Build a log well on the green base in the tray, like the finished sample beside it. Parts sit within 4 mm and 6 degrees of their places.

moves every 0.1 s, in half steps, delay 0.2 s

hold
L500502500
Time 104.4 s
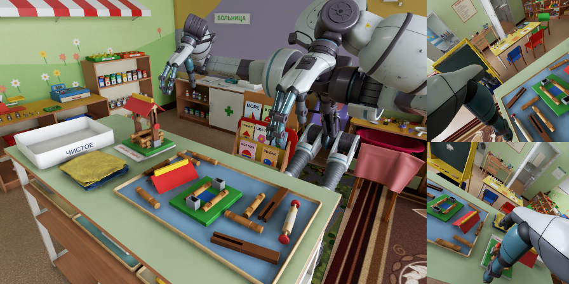C526 R464567514500600499433499426119t521486652i530630654m506630655e482564636 L543560395500600500567499574119t522514652i530370654m506370654e662545373

R500502500
Re502498501 Le502496501
hold
Re503494502 Le506488502
L500504500
Re505492504 Le508484503
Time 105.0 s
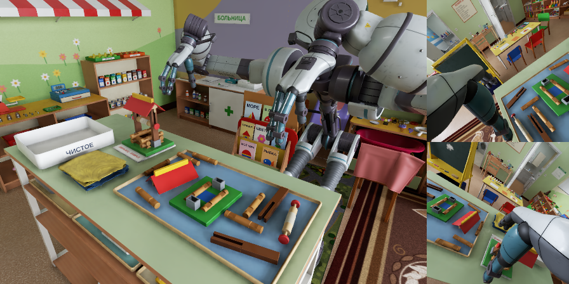C526 R464567514500600499433499426119t521486652i530630654m506630655e483563637 L543560395500600500567500574119t522514652i530370654m506370654e662544373

Re505494504 Le508486503
Re505490504 Le509478504
Re505494504 Le508482503
R500502500e506492505 Le508482503
Re509490504 Le509480504
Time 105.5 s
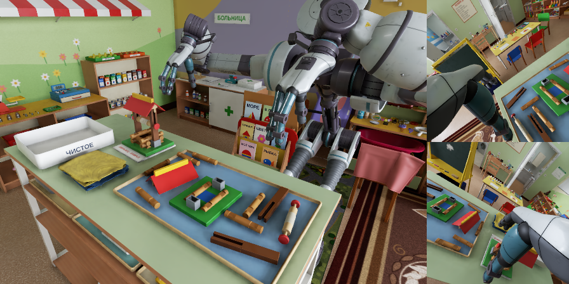C526 R464567514500600499433500426119t521486652i530630654m506630655e484562638 L543560395501600500567499574119t522514652i530370654m506370654e664540373

Re508492503 Le510476503
Re509492504 L500502500e509474504
Re509490504 Le509476504
Re509490504 Le509474504
Re509492504 Le508476503
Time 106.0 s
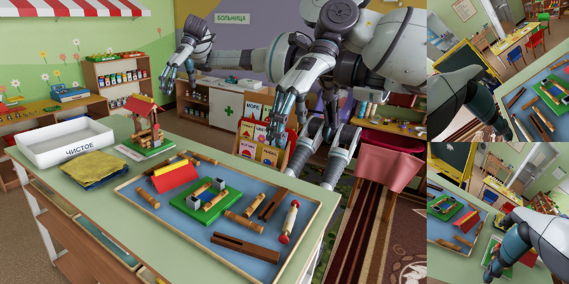C526 R464567514500600499433499426119t521486652i530630654m506630655e486559639 L543560395501600500567499574119t522514652i530370654m506370654e666534374

Re509490504 Le508478503
Re509490504 Le508478503
Re509490504 L498500499e506478505
Re512490504 Le506478505
Re514488505 Le506474505
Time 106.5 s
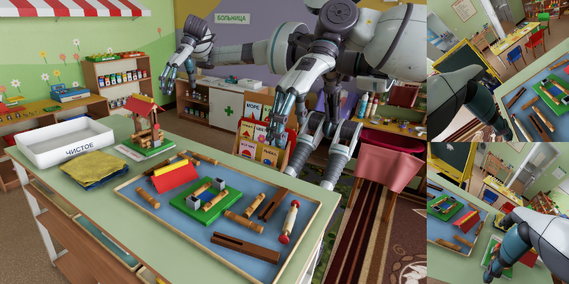C526 R464567514500600500433500426119t521486652i530630654m506630655e488556640 L543560395500600500567499574119t522514652i530370654m506370654e668528375

Re514486505 Le508470506
Re514484505 Le508470506
R502500501e515484507 Le508470506
Re515482507 Le507468508
Re515480507 Le508466509
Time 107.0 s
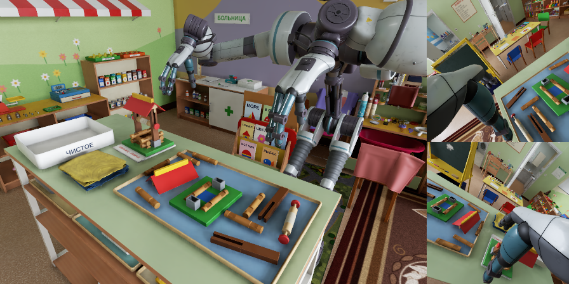C526 R464567514500600500433500426119t521486652i530630654m506630655e491553641 L543561395501600500567499574119t522514652i530370654m506370654e670521377

R500500500e514480505 Le507466508
Re512482504 Le507472508
R500498500e510486503 L500500500e504478508
Re510488503 L500496500e504480505
Re508490503 Le504484505
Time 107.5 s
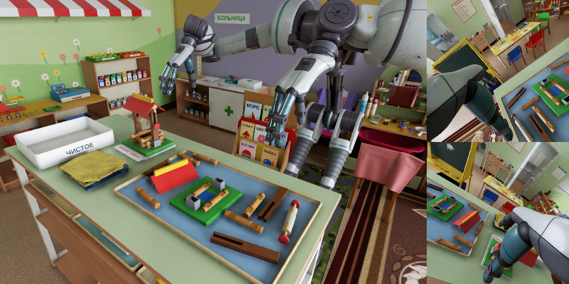C526 R464567514500600500433500426119t521486652i530630654m506630655e495548643 L543561395501600500567499574119t522514652i530370654m506370654e672512379

hold
R500496500e503494502 Le502490504
Re503494502 L500498500
hold
hold
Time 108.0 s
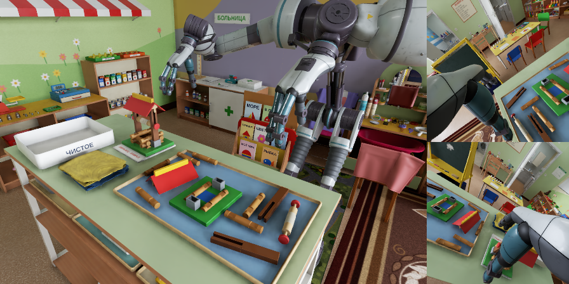C526 R465567514500600500433500426119t521486652i530630654m506630655e497545643 L543561395501600501567499574119t522514652i530370654m506370654e672509380

hold
hold
hold
hold
Lt500504499i500494498m500498499
Lt500514494i500487493m500489494
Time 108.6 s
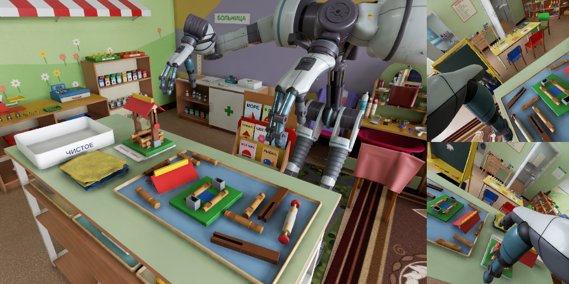C526 R464567514500600500433500426119t521486652i530630654m506630655e497545643 L543560395500600501567499574119t522514652i530370654m506370654e672508380

Lt500523487i500475483m500484489
Lt500526481i500475480m500475481
Lt504519484m500482486
Lt501510490m500490491
Lt499503495i500496495m500494494
Li500498498
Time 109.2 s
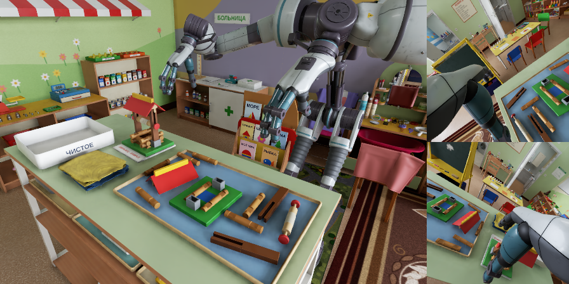C526 R464567514500600500433500426119t521486652i530630654m506630655e497545643 L543560395500600500567499574119t523543633i530343633m506344636e673508380

L498502503500502500500t498498500i500503502m500502502
L485518526500512500500t500494504i500507507m500507507
L471534551502526501500t500492508i500511509m500511510
L459544567502534504500t500490510i500511510m500511510
L454548573502536504500t500489509i500512509m500512509e468524499
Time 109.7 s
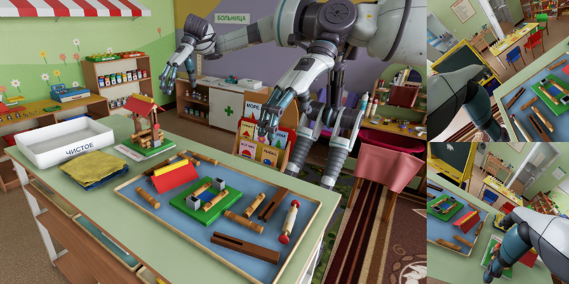C526 R465567514500600500433500426119t521486652i530630654m506630655e497545643 L542561397500600501570499572119t521542631i530344634m506344636e672509380

L455550579503538502500t500489507i500511508m500512508e463522499
L455548579505538504500i500511508m500505504e459526501
L453548578505538504500t500495503i500504503m500505503e458530503
L453550578505538504500t500497502i500504503m500503503e454532505
L453550578505538504500t500497502m500504502e450530507
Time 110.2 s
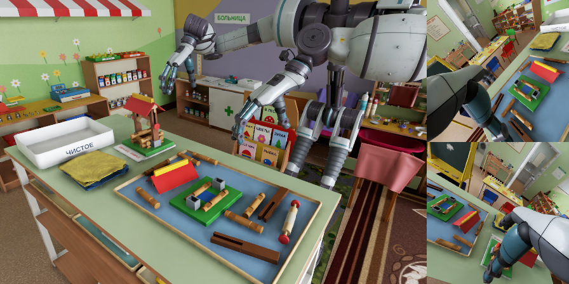C526 R464567514500600500433500426119t521486652i530630654m506630655e497544643 L531574417499600503589500545119t521527644i530360648m506361649e662515380

L453552578506538502500t500495503i500502501e447530507
L453550578506538502500t500498500i500506502m500503501e443528509
L453548578506538502500t500501499i500501500m500500501
L453550578504540501500t500499501m500499500
L453550578504540501500t500493503i500503501m500502500
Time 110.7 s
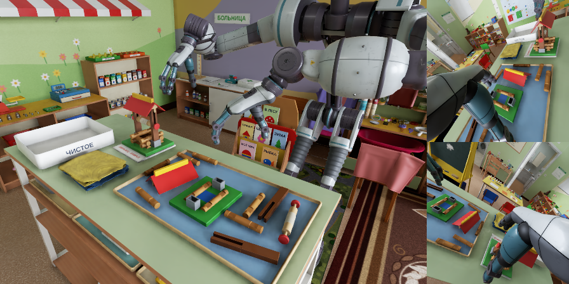C526 R464567514500600500433500426119t521486652i530630654m506630655e497544643 L519587437499600508599500512119t521521648i530365651m506365651e647523382

L452548576506538502500t500485505i500508503m500505501e429522521
L452550576506536502500t500500501i500499500m500499500e426522524
L452550576504536501500t500505499e423524529
L453552578506538499500m500497499e422530533
L455550576506538499500e420532539
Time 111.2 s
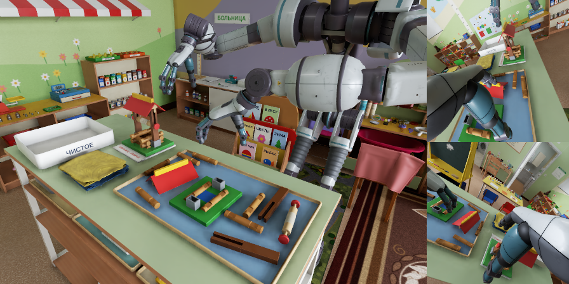C526 R464567514500600500433500426119t521486652i530630654m506630655e497544643 L506600458502599512597501476119t521512651i530371653m506367653e628529387

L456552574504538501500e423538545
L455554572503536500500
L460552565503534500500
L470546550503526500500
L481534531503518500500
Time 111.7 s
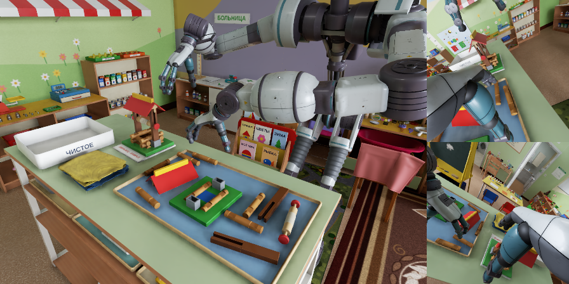C526 R464567514500600500433500426119t521486652i530630654m506630655e497544643 L493616480508599514581501441119t521520649i530365651m506365652e603541402

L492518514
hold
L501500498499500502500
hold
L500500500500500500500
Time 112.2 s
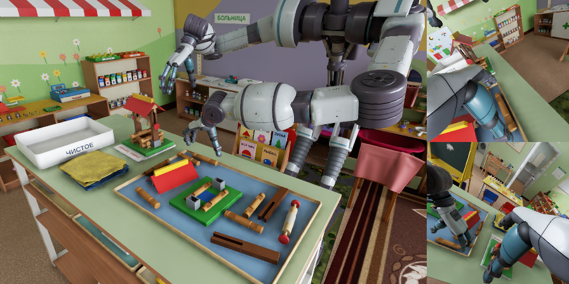C526 R464567514500600500433500426119t521486652i530630654m506630655e497544643 L490622487510598514574502433119t521520649i530365651m506365652e599546406

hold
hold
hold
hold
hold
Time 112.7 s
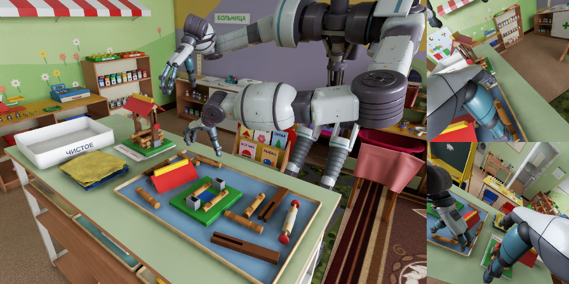C526 R464567514500600500433500426119t521486652i530630654m506630655e497545643 L490622487510598514574502432119t521520649i530365651m506365652e599546406

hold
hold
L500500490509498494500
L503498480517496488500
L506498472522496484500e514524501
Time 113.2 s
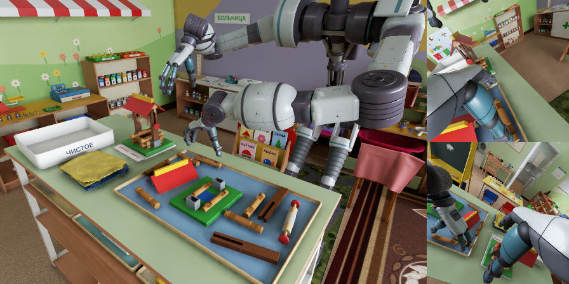C526 R464567514500600500433500426119t521486652i530630654m506630655e497545643 L490622487510598514574502432119t521520649i530365651m506365652e599546406

L507496470525496484500e513524503
L508502473525496484500
L507502475522496484500
L505506484517496488500
L500508490513496493500
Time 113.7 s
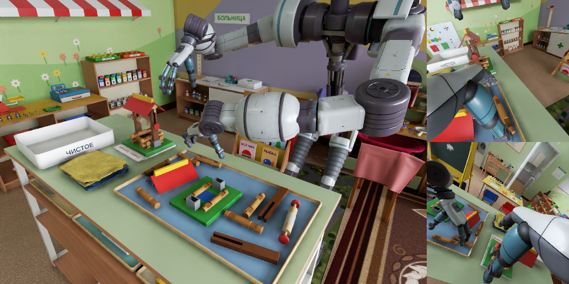C526 R464567514500600500433500426119t521486652i530630654m506630655e497545643 L492621481522592533577505436119t521520649i530365651m506364652e603552407

L500508497
L500504500501500498500
hold
L500500500
hold
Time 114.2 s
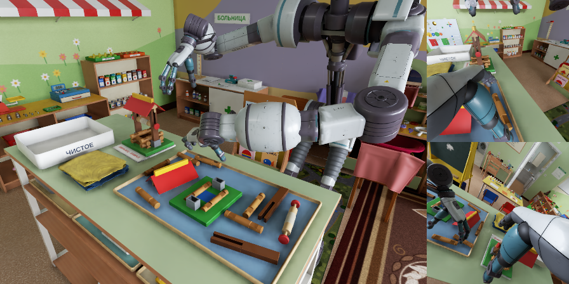C526 R464567514500600500433500426119t521486652i530630654m506630655e497545643 L493622479527586543578506438119t521520649i530365651m506364652e604557409

hold
hold
R497500485498508499500e482464497 L493500500500492500500
R493502470498514499500e465440486 L485498496497486500500
R489502462498518499500e464468468 L482498494496484502500
R489504459498520499500e476538449 L479500494496482502500
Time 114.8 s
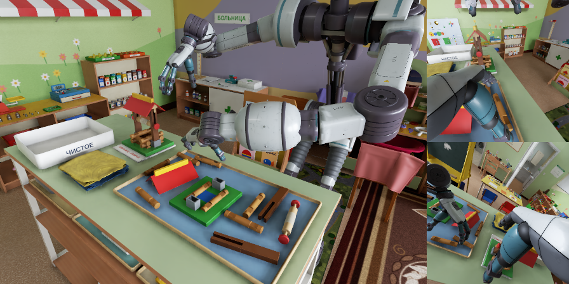C526 R464567512500600499430500429119t521486652i530630654m506630655e495542643 L492622479526587543581506441119t521520649i530365651m506364652e604557408

R488502453496522499500e483586427 L476500495496478502500
R489504449496522499500e484596412 L475498496495476504500
R488504443498524499500e481582403 L472498497493474502500
R485502433498530499500e476562393 L468494493492470504500
R484500425496534499500e474544389 L463492492492466504500e488450486
